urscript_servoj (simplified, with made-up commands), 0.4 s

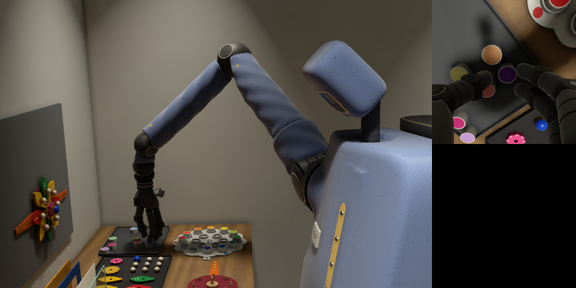R joints -17 128 -26 102 -38 26 -12, 529 -810 53, 0 -1 -100, -56 83 -1, 30, tips 0 -27 176, 15 26 178, -15 26 178. Torso joints 572. Base. Camera 523 941 707, -15 -97 -18, -99 15 -4
servoj([-0.2970, 2.2411, -0.4587, 1.7799, -0.6626, 0.4592, -0.2075])
rq_move(204)
set_thumb([0.000, -0.027, 0.176])
set_index([0.015, 0.026, 0.178])
set_middle([-0.015, 0.026, 0.178])
set_torso([0.572])
set_base([0.000, 0.000, 0.0000])

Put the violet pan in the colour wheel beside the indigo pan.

servoj([-0.3008, 2.2355, -0.4560, 1.7854, -0.6604, 0.4480, -0.2036])
rq_move(205)
set_index([0.015, 0.025, 0.178])
set_base([0.000, 0.000, 0.0001])
